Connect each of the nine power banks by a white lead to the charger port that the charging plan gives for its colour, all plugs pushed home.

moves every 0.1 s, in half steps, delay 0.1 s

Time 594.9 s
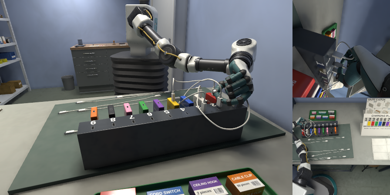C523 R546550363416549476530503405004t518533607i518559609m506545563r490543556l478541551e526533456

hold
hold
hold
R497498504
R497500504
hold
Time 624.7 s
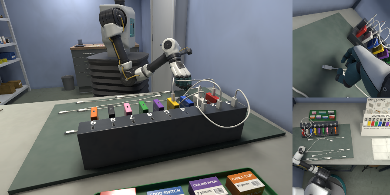C523 R540574449500600500539500408007t517531607i518563608m507543574r490540566l478539560e471570500

R501502504500494498500
R505506507500486498500
R507512507500478500500
R508514510500474500500
R510520512500470500500
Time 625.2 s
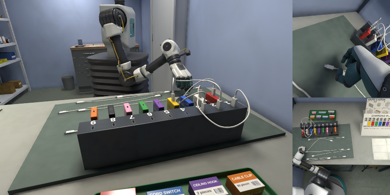C523 R541576450500600500551500414007t517531607i518563608m507543574r490540566l478539560e468571500

R512520512500468500500
R510524510500472500500
R505524507500482498500
R501522504500492498500
R499516504
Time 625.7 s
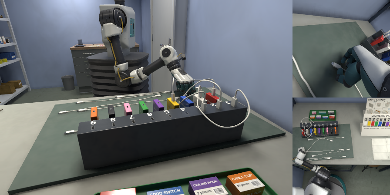C523 R543583451500600500566500425007t517531607i518563608m507543574r490540566l478539560e462572498

R500510502
R500506502500500500500
hold
hold
hold
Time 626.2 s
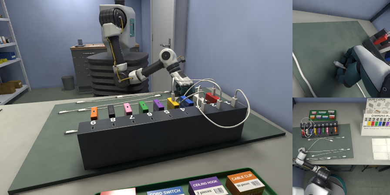C523 R543585452500600500567500425007t517531607i518563608m507543574r490540566l478539560e461572499

Rt500505500i500495500
hold
Ri501495500
Ri501494500
Rt501499498i501497498m500500499l501500499
